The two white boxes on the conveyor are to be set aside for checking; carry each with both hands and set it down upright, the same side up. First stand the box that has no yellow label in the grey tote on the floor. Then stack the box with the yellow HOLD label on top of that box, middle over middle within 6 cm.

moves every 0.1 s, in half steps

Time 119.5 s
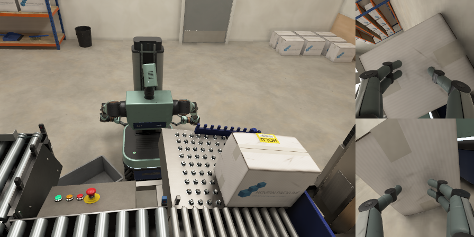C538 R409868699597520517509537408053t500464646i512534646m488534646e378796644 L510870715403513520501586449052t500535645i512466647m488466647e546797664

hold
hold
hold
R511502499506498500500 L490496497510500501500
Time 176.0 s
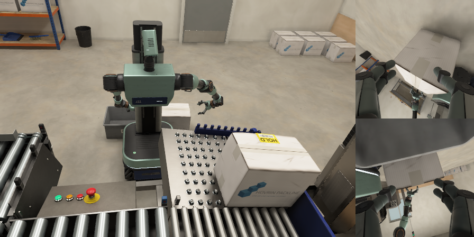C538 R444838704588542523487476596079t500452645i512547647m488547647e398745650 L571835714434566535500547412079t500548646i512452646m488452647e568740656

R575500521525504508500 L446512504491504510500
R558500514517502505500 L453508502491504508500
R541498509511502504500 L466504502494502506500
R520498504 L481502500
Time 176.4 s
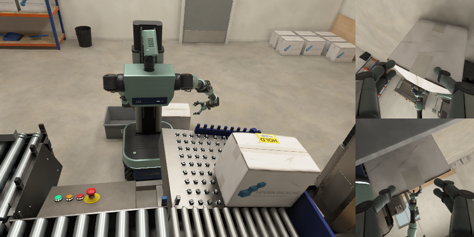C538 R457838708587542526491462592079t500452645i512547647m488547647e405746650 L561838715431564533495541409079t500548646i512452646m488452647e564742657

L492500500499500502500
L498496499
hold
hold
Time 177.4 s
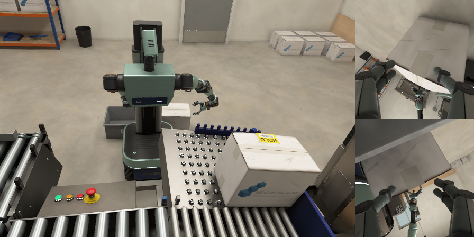C538 R458838708587542526491462592079t500452645i512547647m488547647e406745651 L560838715430564533494540409079t500548646i512452646m488452647e564742658

hold
R500502500 L499502497
R500516500e501520498 L499516497e500518500
R501534498e500534500 L498532499e499534502
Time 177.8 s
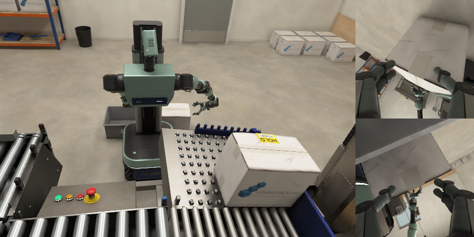C538 R458839708587542526491462592079t500452645i512547647m488547647e406747650 L560840715430564533494540409079t500548646i512452646m488452647e564744657

R501544498e501548498 L500542500e501548498
R500542500e501548496 L502540501e500550494
R500536500e499536504 L500536500e501536504
R498522499e500520506 L498522499e502518507
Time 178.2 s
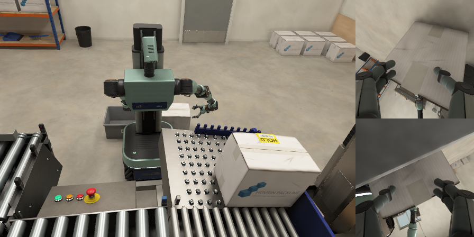C538 R458849708587542526491462592079t500452645i512547647m488547647e406757650 L560849715430564533494540409079t500548646i512452646m488452647e564753657

R500504500
hold
hold
hold
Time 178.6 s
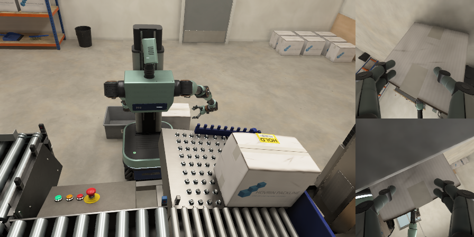C538 R458850708587542526491462592079t500452645i512547647m488547647e406757651 L560850715430564533494540409079t500548646i512452646m488452647e564754658

hold
R508498500501498498500 L489498501
R516498501 L479496502499498497500
R518500502500498500500 L477496501
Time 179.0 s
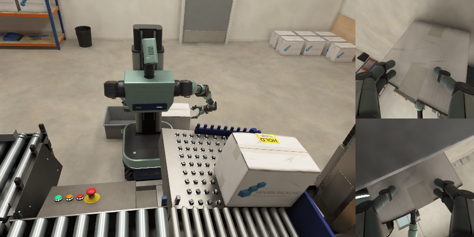C538 R460850708587542527490462592079t500452645i512547647m488547647e407758651 L558850715430564532495540408079t500548646i512452646m488452647e563752659

R514498502 L482496498
R513498500 L489498496
R515496498 L490498499
R518496497501502498500 L487498500
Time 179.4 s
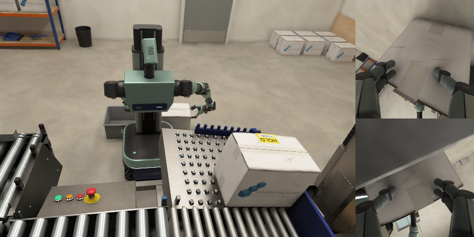C538 R461850708586542528489462592079t500452645i512547647m488548646e408757651 L556850715431565532496540408079t500549646i512452646m488452647e563749662

R521496498 L483498501501498503500
R526496498 L479500500
R528496496 L477500499
R530494497 L475498500
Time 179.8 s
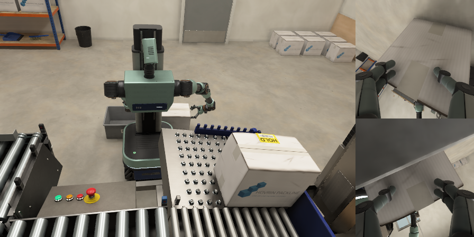C538 R461850708586542528489462592079t500452645i512547647m488548646e408758651 L555850715431565532496540409079t500548645i512452646m488452647e562748662

R534494498 L473498500m500501500
R536492499501504496500t500499501 L472496502500498506500
R537490497 L470496501t500501500
Rm500500502
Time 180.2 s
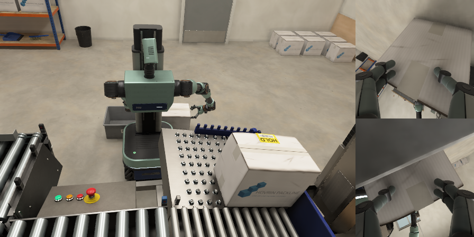C538 R462850709587542527490462592080t500450645i512547647m488547646e408758651 L556850715431565531496540409080t500549645i512452646m488452646e563748662

Rm500500502
Rt500501501 Lm500501501
hold
Rm500501502 L468494503t500500501
R534482498t500502501e516496495 L468486503m500501501e488492505
R534468498e516482495 L468472503m500501501e488480505
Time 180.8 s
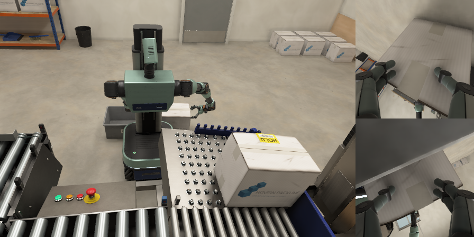C538 R462849708586542527490462592080t500450646i512547647m488547646e408757651 L556849715431565532496540409080t500550645i512452646m488453646e563747662

R534456498e516472495 L468462503t500499501e488470505
R535460496m500502502e516476495 L468466503e486474504
R535476496t500503501e516490495 L468480501m500500501e486490504
R535488496501502496500 Lt500498500
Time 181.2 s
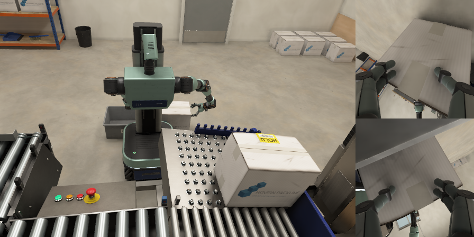C538 R462844709586542527490462592079t500451646i512547647m488547647e408751650 L556844715431565532496540409080t500550646i512452646m488453646e563742662

Rt500502500m500502501
Lt500498500m500500501
Rt500502500
L468494503
Rm500501500
